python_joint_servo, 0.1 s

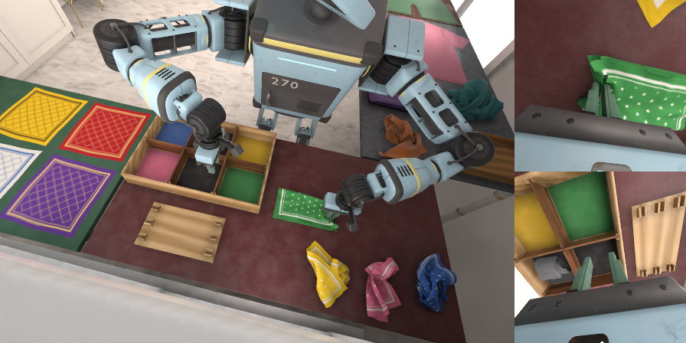R joints 120 49 -101 119 92 -82 -20, 425 -209 168, 0 1 -100, 100 -1 0, 30. L joints 96 48 -100 112 72 -74 -113, 428 221 13, 1 -1 -100, 1 -100 1, 7. Torso joints 447. Base. Camera 785 -43 793, -51 -4 -86, -22 97 9
right.servo_j([2.100, 0.858, -1.771, 2.078, 1.614, -1.439, -0.353])
right.gripper.move(0.030)
left.servo_j([1.679, 0.844, -1.740, 1.948, 1.250, -1.285, -1.971])
left.gripper.move(0.007)
torso.move(0.447)
base.move(0.000, 0.000, 0.000)

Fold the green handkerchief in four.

right.servo_j([2.101, 0.858, -1.771, 2.076, 1.615, -1.440, -0.355])
left.servo_j([1.672, 0.838, -1.740, 1.940, 1.251, -1.276, -1.973])
